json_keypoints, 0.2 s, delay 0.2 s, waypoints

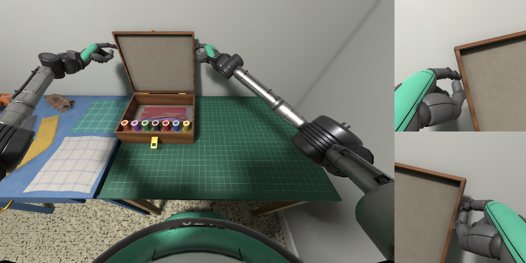R 735 -5 260, 51 51 -69, 81 -2 58, 0, tips 33 78 94, 29 111 121, 5 40 64, -10 38 59, -22 38 55. L 739 381 260, 51 -51 -69, -81 -2 -58, 0, tips 32 -78 94, 29 -112 121, 5 -40 64, -10 -38 59, -22 -38 55. Base. Head 0 48. Camera 109 0 546, 61 0 -79, 0 -100 0
{"right": {"points": [673.3, -66.5, 342.9, 726.4, -4.9, 254.1, 742.7, -5.4, 265.8], "thumb": [33.1, 77.8, 94.0], "index": [29.2, 111.2, 121.0], "middle": [5.3, 40.5, 63.7], "ring": [-9.8, 37.7, 58.5], "little": [-22.2, 37.6, 54.7]}, "left": {"points": [678.2, 443.2, 342.9, 730.9, 381.2, 254.1, 747.2, 381.6, 265.7], "thumb": [32.4, -77.8, 94.2], "index": [29.1, -111.5, 120.7], "middle": [5.4, -39.9, 64.2], "ring": [-9.8, -37.6, 59.0], "little": [-21.8, -37.6, 54.6]}, "base": [0.0, 0.0, 0.000], "head": [0.000, 0.839]}

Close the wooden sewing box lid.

{"right": {"points": [665.2, -62.1, 343.1, 717.4, -1.0, 253.5, 733.7, -1.1, 265.1], "thumb": [33.3, 77.9, 94.8], "index": [34.2, 105.4, 122.6], "middle": [5.3, 40.5, 63.6], "ring": [-9.8, 37.9, 58.4], "little": [-22.0, 37.6, 54.7]}, "left": {"points": [670.4, 438.9, 342.6, 721.8, 377.1, 252.9, 738.0, 377.0, 264.6], "thumb": [33.1, -78.4, 94.9], "index": [34.7, -105.3, 122.1], "middle": [5.5, -39.9, 64.1], "ring": [-10.3, -37.5, 58.5], "little": [-21.9, -37.3, 55.0]}, "base": [0.3, 0.0, 0.000], "head": [-0.009, 0.839]}
